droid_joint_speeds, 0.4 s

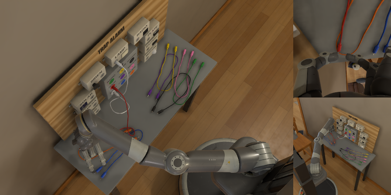R joints -56 83 -109 38 70 125 166, 662 519 45, 4 24 -97, -99 15 0, 20, tips 0 -23 158, 30 125 157, 0 20 160, -30 119 162. Torso joints 498. Base. Camera 237 573 1490, 25 -29 -92, -70 -71 3

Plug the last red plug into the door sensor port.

[0.00, 0.08, 0.07, 0.03, 0.07, -0.15, 0.04, 0.87, 0.000, 0.000, 0.000, 0.000, 0.000, 0.000, 0.000, 0.000, 0.000, 0.000, 0.003, -0.004, 0.000, 0.000, 0.000, 0.000]
